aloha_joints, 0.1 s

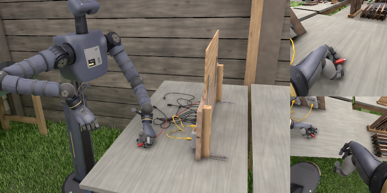R joints -32 84 17 125 76 -55 48, 386 -328 192, -26 33 -91, 95 -8 -30, 13, tips 18 27 106, 17 67 108, 6 43 74, -10 40 66, -21 39 60. L joints 30 7 -54 70 41 -40 27, 516 -107 -4, -21 -46 -86, -92 39 2, 13, tips 17 -27 106, 17 -67 107, 6 -43 74, -10 -40 66, -21 -39 60. Torso joints 784. Base. Camera 1298 -1139 828, -54 75 -38, 82 56 -5
[0.527, 0.123, -0.943, 1.225, 0.716, -0.707, 0.475, 0.13, 0.017, -0.027, 0.106, 0.017, -0.067, 0.107, 0.006, -0.043, 0.074, -0.010, -0.040, 0.066, -0.021, -0.039, 0.060, -0.555, 1.475, 0.291, 2.188, 1.321, -0.968, 0.839, 0.14, 0.018, 0.027, 0.106, 0.017, 0.067, 0.108, 0.006, 0.043, 0.074, -0.010, 0.040, 0.066, -0.021, 0.039, 0.060, 0.784, 0.000, 0.000, 0.000]

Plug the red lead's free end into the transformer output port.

[0.526, 0.120, -0.945, 1.211, 0.720, -0.699, 0.466, 0.14, 0.017, -0.027, 0.106, 0.017, -0.068, 0.108, 0.006, -0.043, 0.073, -0.010, -0.040, 0.066, -0.021, -0.039, 0.060, -0.554, 1.483, 0.286, 2.184, 1.325, -0.960, 0.839, 0.14, 0.018, 0.027, 0.106, 0.017, 0.067, 0.108, 0.006, 0.044, 0.074, -0.010, 0.041, 0.066, -0.021, 0.039, 0.060, 0.784, 0.000, 0.000, 0.000]
